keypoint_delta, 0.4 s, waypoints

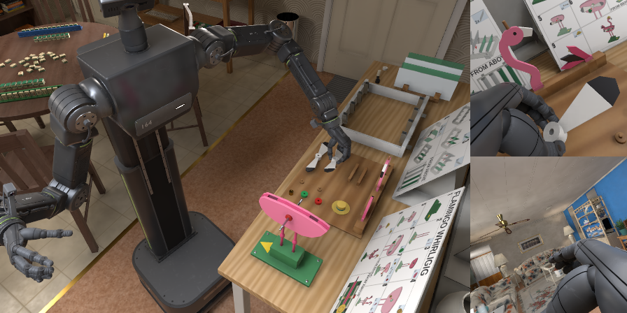R -375 596 366, 97 24 -1, 8 -35 -93, 81, tips 13 -10 103, 18 89 104, 3 90 105, -11 90 102, -24 88 86. L 318 885 876, -16 96 -22, -84 -1 54, 17, tips 12 -23 104, 20 -53 105, 5 -52 105, -9 -36 47, -18 -35 43. Base. Camera 981, -3 70 71, 100 4 0

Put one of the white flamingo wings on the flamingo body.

R500500500500500501500500501 L471479430450429398425428413t501489497i499506498m500505498r500500500l500500500
